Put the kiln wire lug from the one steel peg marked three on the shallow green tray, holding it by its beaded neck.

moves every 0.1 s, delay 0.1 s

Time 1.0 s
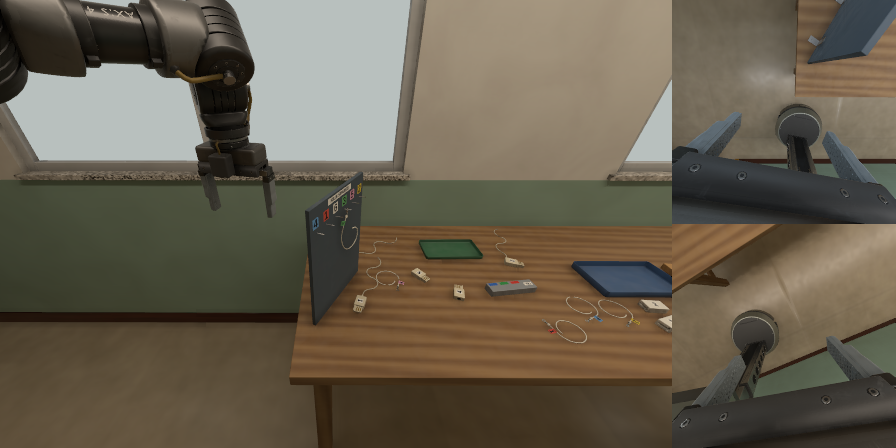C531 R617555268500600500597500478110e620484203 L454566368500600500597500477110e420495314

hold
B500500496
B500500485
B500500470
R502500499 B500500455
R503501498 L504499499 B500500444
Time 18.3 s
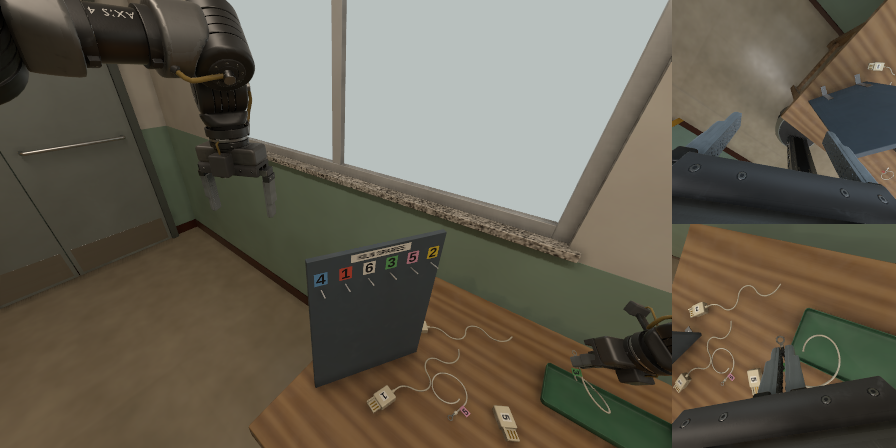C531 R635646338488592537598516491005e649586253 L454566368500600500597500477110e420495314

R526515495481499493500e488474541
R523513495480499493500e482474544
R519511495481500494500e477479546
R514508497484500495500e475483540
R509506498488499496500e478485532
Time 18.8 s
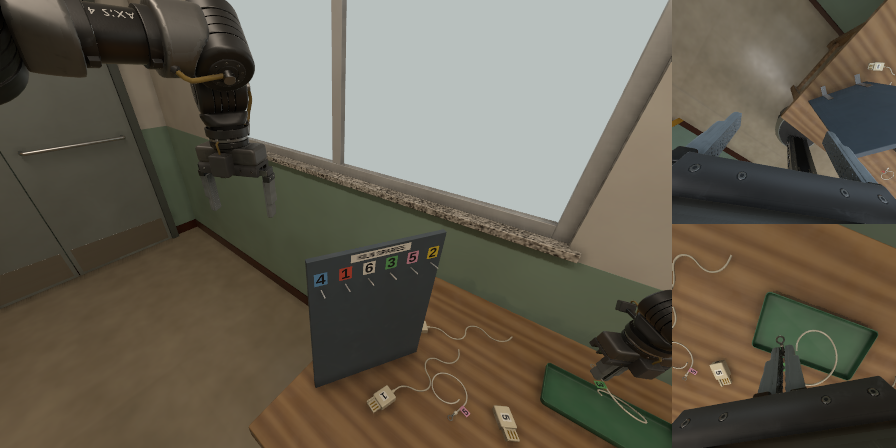C531 R647653335497600506599504488005e640574273 L454566368500600500597500477110e420495314

R504503499494499497500
hold
hold
R500500500500500500500
hold
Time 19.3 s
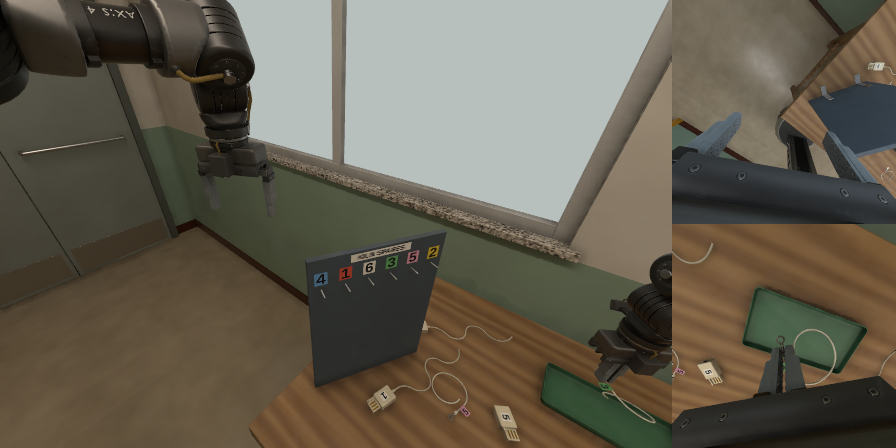C531 R648653335500600500599500489005e637572278 L454566368500600500597500477110e420495314

R500506502
R501516503e494505506
R502527503e491507509
R503534502e490511509
R501535501e490515508
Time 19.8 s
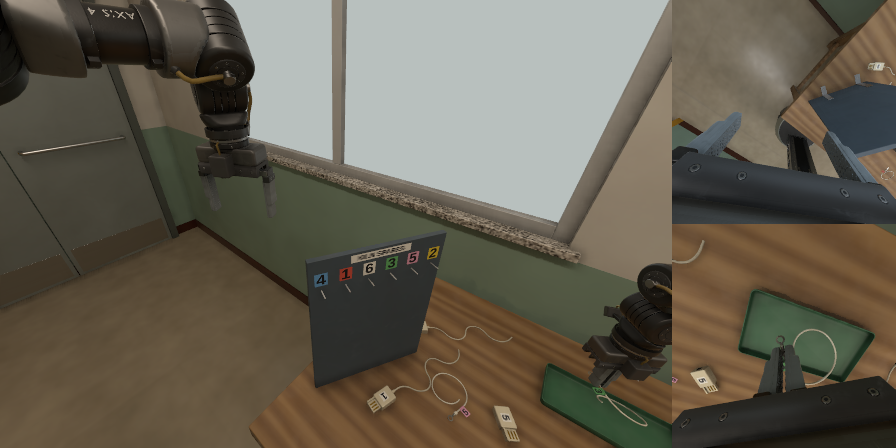C531 R649663336499600500599501489005e633575282 L454567368500600500597500477110e420495314

R501532500500500499500
R500526500
R500521499
R500516500
R500513500
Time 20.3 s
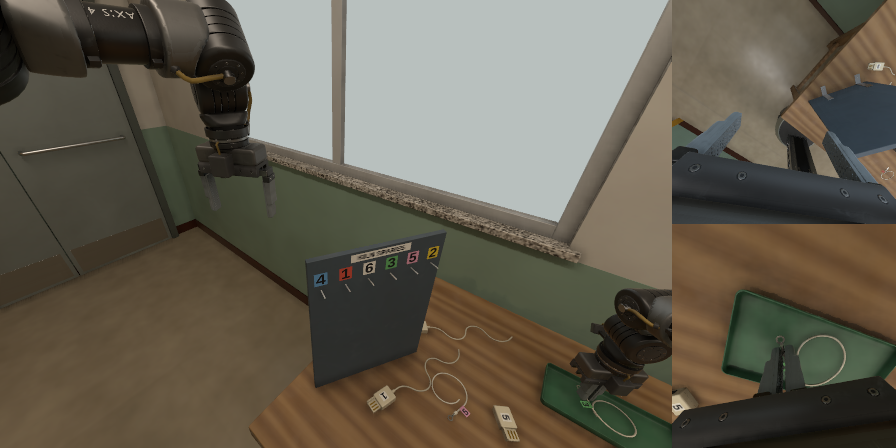C531 R649676336500600499599500489005e628583285 L454566368500600500597500477110e420495314

R500510501
R500507500
R500504499
hold
hold
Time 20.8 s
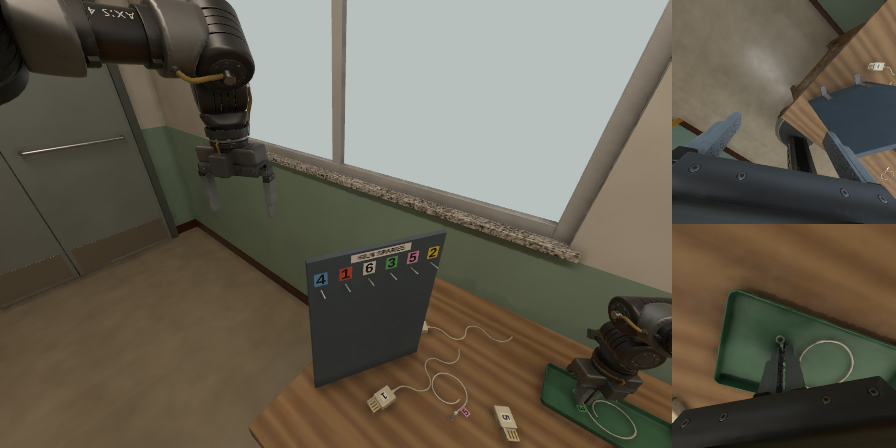C531 R649679336500600500599500489005e626585286 L454566368500600500597500477110e420495314

R500500500
hold
R500500500500500500510
hold
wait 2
R500499500
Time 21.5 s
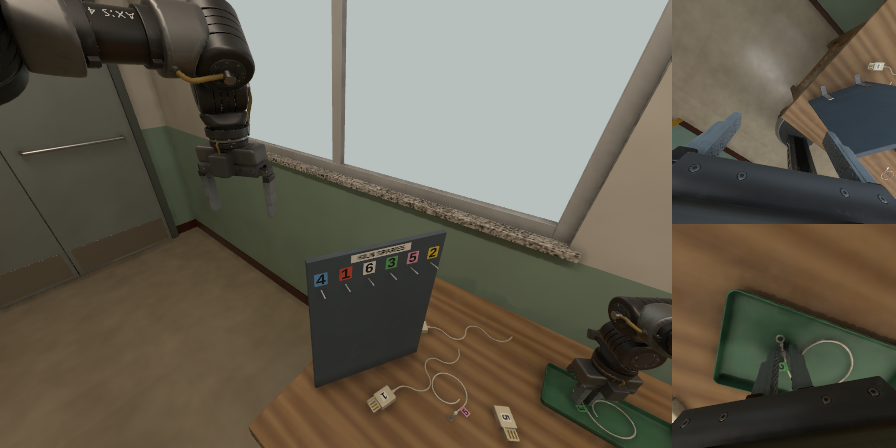C531 R649679336500600500599500489015e626585286 L454566368500600500597500477110e420495314

R500496500
R500491500
R500482500
R500474500500500500523
R500464500
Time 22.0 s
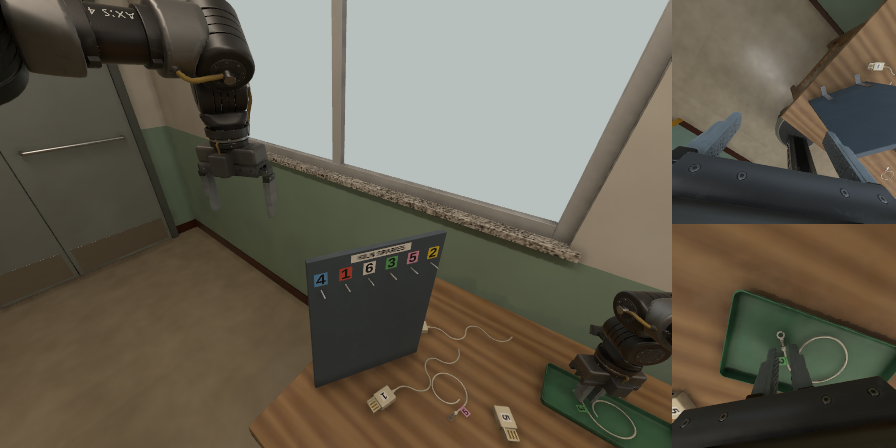C531 R649673336501600500599499489015e629581284 L454566368500600500597500477110e420495314

R500458500500500500540e516468492
R500455500500500501540e513462493
R499458499499500501540e508463497
R499465499499500500535e505470498
R500473500500500500500e504477497
